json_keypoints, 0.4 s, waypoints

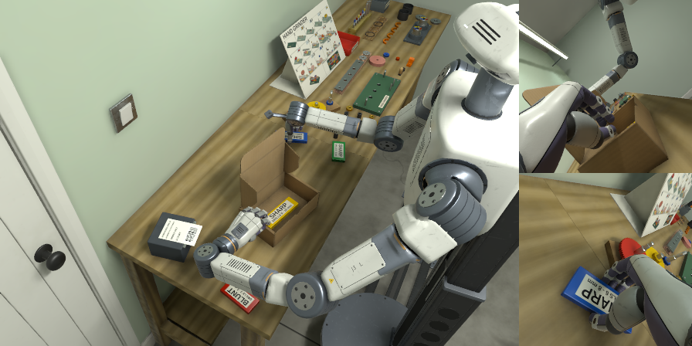R 559 -416 16, 0 0 -100, 29 -96 0, 49, tips 15 14 125, 21 78 126, 4 77 126, -13 77 122, -27 79 109. L 480 98 105, -20 -75 -63, 33 56 -76, 3, tips 15 -38 124, 21 -55 126, 4 -56 125, -12 -56 122, -28 -59 109. Base. Camera 241 815 1136, 23 -64 -73, -93 -36 2
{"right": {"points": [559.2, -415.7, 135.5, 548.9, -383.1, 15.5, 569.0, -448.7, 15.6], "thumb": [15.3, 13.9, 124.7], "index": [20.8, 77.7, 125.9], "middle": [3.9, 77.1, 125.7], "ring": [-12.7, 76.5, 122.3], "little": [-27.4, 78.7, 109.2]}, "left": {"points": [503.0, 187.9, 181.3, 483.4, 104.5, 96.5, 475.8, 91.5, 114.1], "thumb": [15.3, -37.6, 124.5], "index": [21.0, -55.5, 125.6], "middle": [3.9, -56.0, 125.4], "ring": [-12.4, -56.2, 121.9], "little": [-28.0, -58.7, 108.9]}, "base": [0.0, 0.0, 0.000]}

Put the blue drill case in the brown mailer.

{"right": {"points": [559.0, -415.8, 135.6, 551.3, -391.0, 15.6, 566.5, -440.7, 15.6], "thumb": [16.7, 40.0, 119.5], "index": [20.8, 68.4, 123.7], "middle": [3.9, 73.4, 123.9], "ring": [-12.7, 74.0, 121.7], "little": [-27.5, 78.0, 108.8]}, "left": {"points": [503.0, 187.9, 181.3, 483.5, 104.6, 96.3, 475.7, 91.4, 114.3], "thumb": [15.4, -37.4, 124.6], "index": [21.0, -55.7, 125.7], "middle": [3.9, -56.2, 125.4], "ring": [-12.5, -56.1, 121.9], "little": [-27.8, -58.8, 109.2]}, "base": [0.1, 0.0, 0.000]}
